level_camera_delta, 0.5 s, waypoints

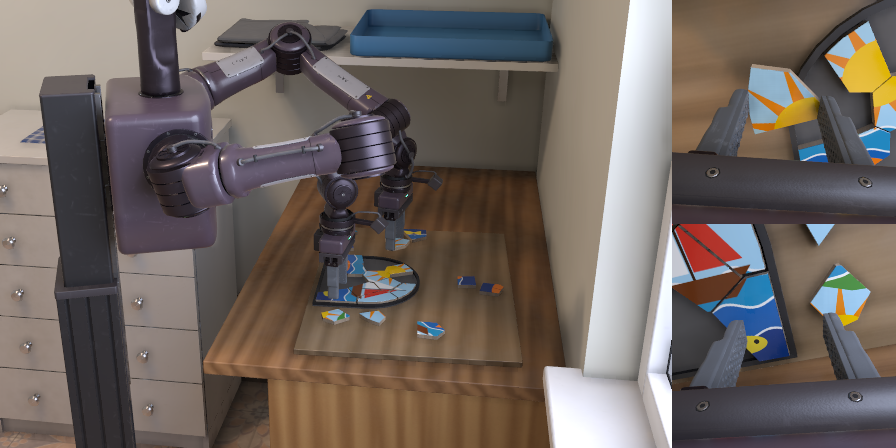R 2 821 1603, 0 100 0, -25 0 -97, 58. L 129 817 1819, 0 100 0, -35 0 -94, 52. Base. Camera 883, 0 39 92, 100 0 0

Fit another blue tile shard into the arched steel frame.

R490512455500571500500 L510501426500600500488 B500500500
